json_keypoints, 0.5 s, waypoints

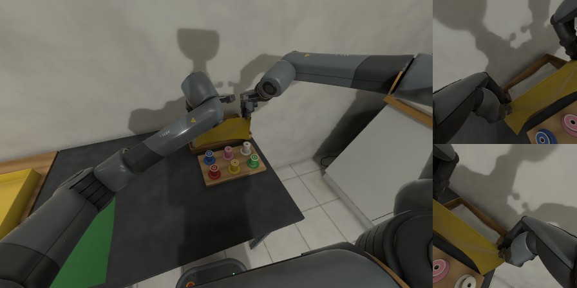R 610 -241 153, 0 0 -100, 100 9 0, 0, tips 16 38 123, 24 49 125, 6 49 124, -14 43 56. L 591 -54 158, 0 1 -100, -100 -9 0, 0, tips 17 -37 123, 24 -51 125, 6 -46 124, -14 -43 57. Base. Head -12 48. Camera 127 -17 553, 65 -14 -74, -21 -98 0
{"right": {"points": [609.8, -241.2, 273.0, 600.0, -242.2, 152.9, 619.9, -240.3, 153.0], "thumb": [15.8, 38.1, 123.0], "index": [23.7, 49.5, 124.6], "middle": [5.6, 48.9, 124.3], "ring": [-13.6, 42.8, 56.3]}, "left": {"points": [591.2, -55.4, 278.4, 581.0, -55.4, 158.4, 600.9, -53.5, 158.3], "thumb": [17.4, -37.2, 122.9], "index": [23.8, -50.9, 125.1], "middle": [5.6, -46.1, 124.1], "ring": [-13.5, -42.5, 56.7]}, "base": [0.0, 0.0, 0.000], "head": [-0.208, 0.839]}

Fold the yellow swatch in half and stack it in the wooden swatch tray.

{"right": {"points": [607.4, -240.0, 261.7, 597.6, -241.1, 141.6, 617.5, -239.1, 141.7], "thumb": [21.2, 69.4, 108.0], "index": [21.8, 31.7, 116.4], "middle": [5.6, 34.4, 115.2], "ring": [-13.5, 42.9, 56.2]}, "left": {"points": [589.3, -54.7, 266.4, 579.0, -54.8, 146.4, 598.9, -52.9, 146.4], "thumb": [21.4, -67.4, 108.9], "index": [21.7, -31.3, 115.9], "middle": [5.6, -32.7, 115.2], "ring": [-13.3, -41.7, 57.3]}, "head": [-0.207, 0.839]}
